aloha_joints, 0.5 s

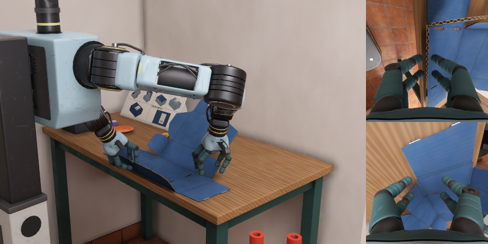R joints 79 60 -105 101 -91 55 65, 463 -233 64, 6 25 -97, -90 43 6, 56, tips 19 -36 131, 19 36 132, -19 36 131, -19 -36 131. L joints 68 23 -119 125 17 -85 -69, 345 31 46, 56 -7 -82, 82 -11 57, 15, tips 19 15 131, 19 -16 131, -19 -14 132, -19 18 131. Torso joints 750. Base. Camera -605 -1077 611, 71 64 -28, 67 -74 0
[1.192, 0.407, -2.069, 2.180, 0.303, -1.487, -1.199, 0.14, 0.019, 0.015, 0.131, 0.019, -0.016, 0.131, -0.019, -0.014, 0.132, -0.019, 0.018, 0.131, 1.378, 1.046, -1.829, 1.756, -1.584, 0.956, 1.129, 0.50, 0.019, -0.036, 0.131, 0.019, 0.036, 0.132, -0.019, 0.036, 0.131, -0.019, -0.036, 0.131, 0.750, 0.000, 0.000, 0.000]

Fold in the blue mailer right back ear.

[1.186, 0.404, -2.073, 2.164, 0.296, -1.477, -1.198, 0.00, 0.019, 0.006, 0.131, 0.019, -0.007, 0.131, -0.019, -0.005, 0.131, -0.019, 0.011, 0.131, 1.305, 0.788, -1.813, 1.347, -1.430, 0.947, 0.609, 0.50, 0.019, -0.036, 0.131, 0.019, 0.036, 0.132, -0.019, 0.037, 0.131, -0.019, -0.036, 0.131, 0.751, 0.000, 0.000, 0.000]
